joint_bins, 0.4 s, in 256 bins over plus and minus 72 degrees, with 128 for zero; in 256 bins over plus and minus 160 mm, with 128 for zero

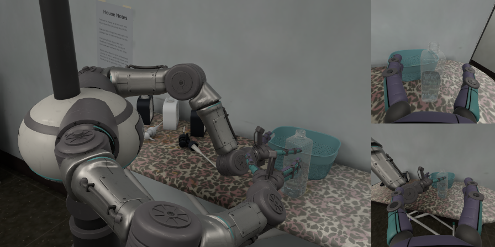R joints 96 71 66 113 35 -27 -43, 374 -132 987, 47 88 0, 88 -47 0, 83, tips 0 -50 96, 8 49 97, -8 49 97. L joints 105 -21 21 77 50 83 60, 487 67 912, 90 43 0, 43 -90 0, 83, tips 0 50 96, 8 -49 97, -8 -49 97. Torso joints 274. Camera 87 -763 1385, 16 89 -42, 98 -18 -1

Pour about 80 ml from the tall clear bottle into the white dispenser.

129 128 128 128 128 128 129 255 128 128 128 128 128 128 128 128 128 128 128 128 128 128 128 128 255 128 128 128 128 128 128 128 128 128 100
